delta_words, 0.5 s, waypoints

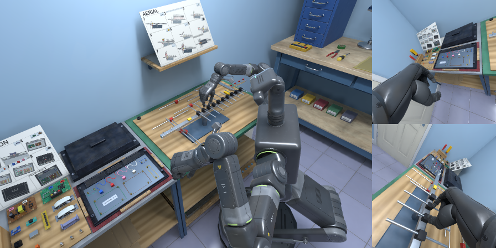R 80 766 1048, -9 99 -6, -79 -11 -60, 11, tips 15 28 124, 15 66 126, 7 42 70, -10 41 63, -22 40 58. L -48 616 444, -10 99 3, 97 10 -20, 15, tips 15 -26 124, 16 -68 125, 6 -44 74, -10 -40 66, -22 -40 60. Base. Camera 1739, -4 66 75, 100 6 0

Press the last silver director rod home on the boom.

R left 3 down 12 near 3 tipnear 1 tipleft 1 open 1t500500500i500500500m500500502r500499503l500500501 L right 1 near 1 tipaway 0 close 1t500500500i500500500m500500500r500500499l500500500 B500500500
